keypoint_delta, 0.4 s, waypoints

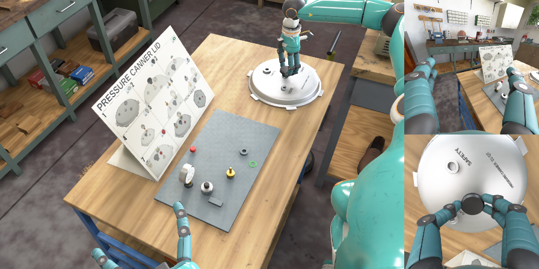R 253 787 1001, 1 100 0, 32 0 -95, 35, tips 0 -26 145, 12 26 146, -12 27 147. L -138 527 252, -56 7 83, 83 -2 56, 126, tips 0 75 145, 12 -74 147, -12 -74 147. Base. Camera 1709, -5 75 66, 100 7 0

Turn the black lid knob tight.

R498500500540499483462501519t500513496i500489497m500488497 L499501500501499499501499500 B500500500
